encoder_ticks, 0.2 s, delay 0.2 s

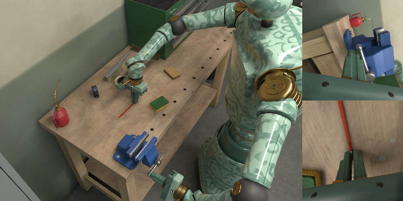R joints 82 17 -93 69 -127 82 -26, 580 -74 13, 7 11 -99, 83 -55 0, 6. L joints 64 63 -121 88 57 74 31, 486 324 21, 85 -53 -1, -26 -43 87, 0. Torso joints 266. Camera 451 806 986, 4 -67 -74, -100 -3 -2
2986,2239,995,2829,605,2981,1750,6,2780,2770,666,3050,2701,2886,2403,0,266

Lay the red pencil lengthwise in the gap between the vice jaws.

2992,2244,995,2840,605,2986,1754,0,2780,2770,667,3050,2701,2886,2402,0,266
